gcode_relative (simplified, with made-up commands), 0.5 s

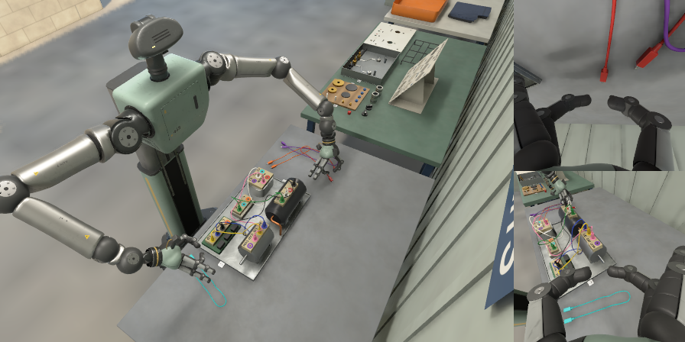R 432 -321 252, 44 75 -49, 87 -50 2, 21, tips 0 -20 129, 23 102 129, 0 18 130, -23 101 130. L 602 394 45, 36 -33 -87, 56 83 -8, 22, tips 0 21 129, 23 -102 129, 0 -19 131, -23 -103 129. Base. Camera 905 -640 1247, -38 54 -75, 84 55 -4

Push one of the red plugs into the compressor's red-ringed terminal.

T1 G91 G1 X0.0 Y0.0 Z0.0 A0.0 B0.0 C0.0 S21.0
T2 G91 G1 X0.6 Y1.6 Z-31.7 A0.0 B0.0 C-1.0 S21.4
